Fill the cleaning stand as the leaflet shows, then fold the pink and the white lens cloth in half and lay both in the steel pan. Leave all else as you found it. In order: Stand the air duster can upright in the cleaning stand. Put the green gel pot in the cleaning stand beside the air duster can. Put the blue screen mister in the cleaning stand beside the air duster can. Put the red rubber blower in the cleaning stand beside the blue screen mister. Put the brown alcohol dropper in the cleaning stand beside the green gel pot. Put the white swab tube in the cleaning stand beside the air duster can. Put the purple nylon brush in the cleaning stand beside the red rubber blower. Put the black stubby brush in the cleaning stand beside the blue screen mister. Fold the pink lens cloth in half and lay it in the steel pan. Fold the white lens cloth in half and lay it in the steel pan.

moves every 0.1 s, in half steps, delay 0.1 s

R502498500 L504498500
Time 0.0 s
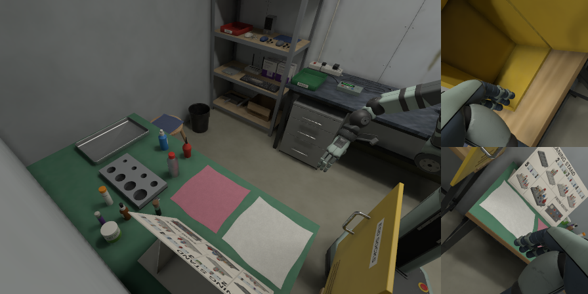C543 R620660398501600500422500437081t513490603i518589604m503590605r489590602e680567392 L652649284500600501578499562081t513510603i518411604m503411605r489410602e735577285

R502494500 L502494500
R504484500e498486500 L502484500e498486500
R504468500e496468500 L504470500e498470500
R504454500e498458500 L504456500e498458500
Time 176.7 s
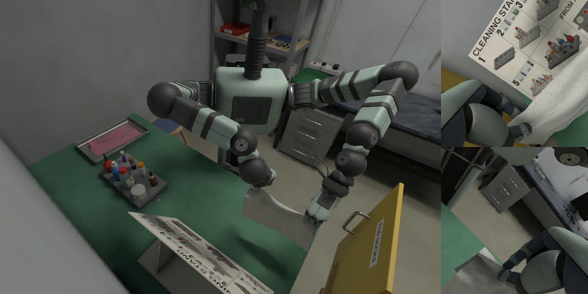C543 R536639354500600500565500576000t513532604i514544604m505538552r491536547e467573371 L568640326499600499566501576000t513469603i514457604m505462553r492464547e625562395

R498452502e510482508 L500450504500498498500
R498474502 L500472502
R498492502502498500500 L498492500
hold
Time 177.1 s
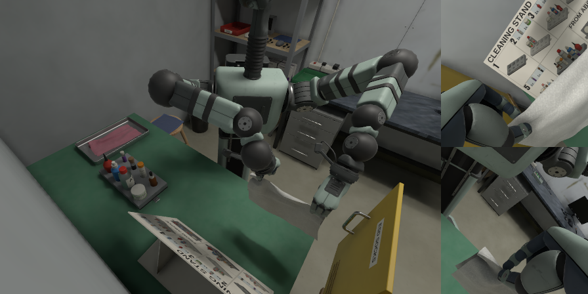C543 R536628354500600500564500577000t513532604i514544604m505538552r491536547e468567373 L568629327500600499565501576000t513469603i514457604m505462553r492464547e625557399

hold
hold
hold
R498500504 L498498504
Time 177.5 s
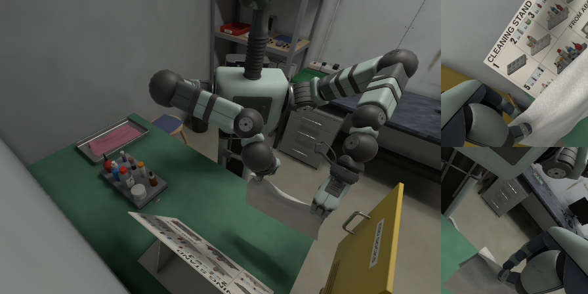C543 R536628354500600501564500577000t513532604i514544604m505538552r491536547e469567373 L568629326500600499565500576000t513469603i514457604m505462553r492464547e624557399

hold
hold
hold
hold
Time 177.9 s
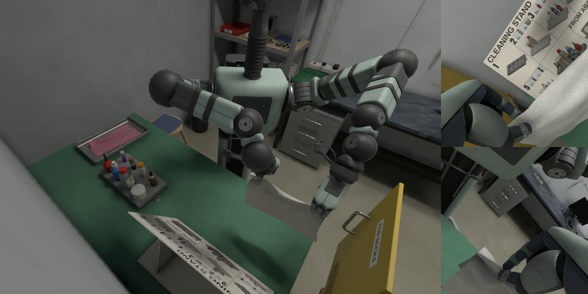C543 R536628354500600500564500577000t513532604i514544604m505538552r491536547e469567373 L568629326500600499565500576000t513469603i514457604m505462553r492464547e624557399

R500500504
B500499498
B499497493
B497493484
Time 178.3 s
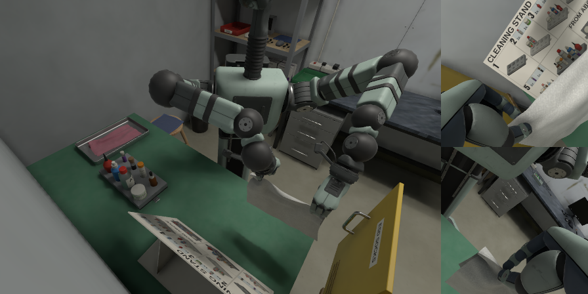C543 R536628354500600501564500577000t513532604i514544604m505538552r491536547e469568373 L568629326500600499565500576000t513469603i514457604m505462553r492464547e624557399

L494498504500500500500 B495489475
R492498504498500498500 B494485467
R492498504 B492482460
B490479453
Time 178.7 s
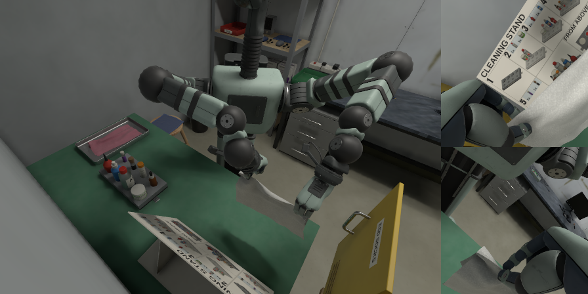C543 R525628356500600500569500572000t513532604i514544604m505538552r491536547e458568380 L554629326500600500570501572000t513469603i514457604m505462553r492464547e616557394

B489477446
B488474440
B487472435
B486470430
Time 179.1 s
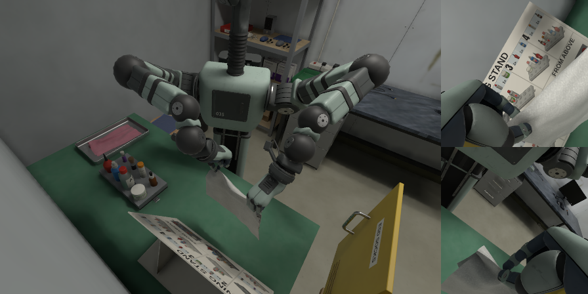C543 R499628363500600500580500560000t513532603i514544604m505538552r491536547e437568397 L523629329500600500581501559000t513469603i514457604m505462553r492464547e595557386

B485468425
B484466423
B483465421
B483465419
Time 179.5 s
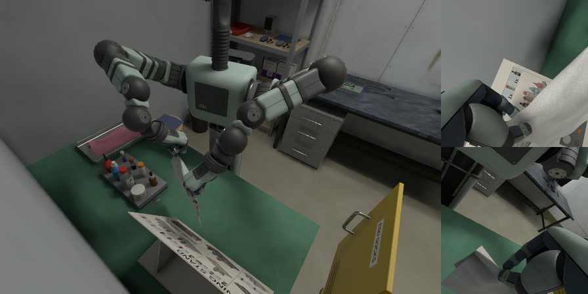C543 R465628379500600500591500541000t512532603i514544604m505538552r491536547e413568427 L481629341500600500592500540000t513469603i514457604m505462553r492464547e564557381

B483465418
B483465418
B483466419
L502498502 B483466421
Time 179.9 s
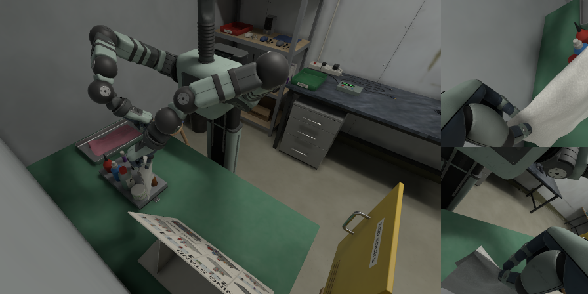C543 R433628406500600500599500517000t512532603i514544604m505538552r491536547e394568465 L439629365500600500599500516000t513469603i514457604m505462553r492464547e530557383

B484468425
B485469428
B486471433
B488473439
